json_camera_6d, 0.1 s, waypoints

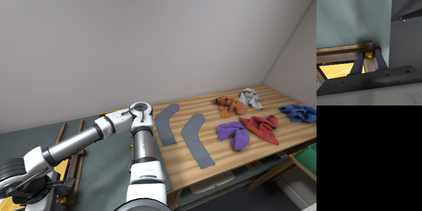R -342 338 418, 0 77 64, 40 59 -71, 35. Base. Camera 1429, 0 -77 -64
{"arm": {"position": [-0.342, 0.338, 0.418], "rotation": [0.919, -0.256, 0.301, 0.395, 0.588, -0.706], "gripper": 0.035}, "base": [0.000, 0.000, 0.000]}

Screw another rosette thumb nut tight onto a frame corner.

{"arm": {"position": [-0.342, 0.337, 0.417], "rotation": [0.841, -0.349, 0.414, 0.541, 0.538, -0.646], "gripper": 0.000}, "base": [0.000, 0.000, 0.000]}
